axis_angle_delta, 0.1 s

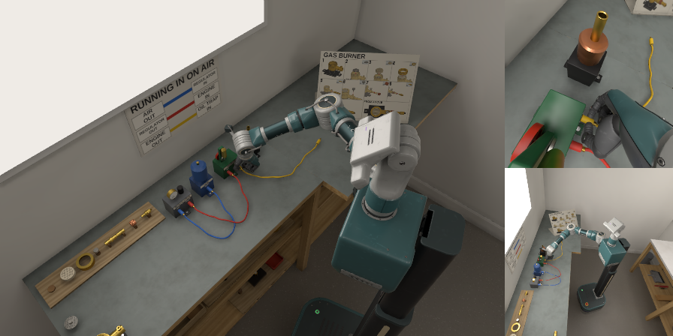R 595 -281 24, 36 31 -88, -33 -84 -43, 0, tips 17 36 106, 19 56 108, 7 46 62, -10 43 56, -22 42 51. Base. Camera 74 571 1227, 30 -56 -77, -89 -45 -3

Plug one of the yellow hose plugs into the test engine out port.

position: 1.0 -0.2 0.3; rotation: 0.28 -0.69 0.67 0.7; gripper: 0.0; thumb: 0.5 2.1 -1.4; index: 0.4 -2.2 -1.7; middle: 0.0 0.0 0.0; ring: 0.0 0.0 0.0; little: 0.1 0.0 0.0
base: 0.0 0.0 0.0
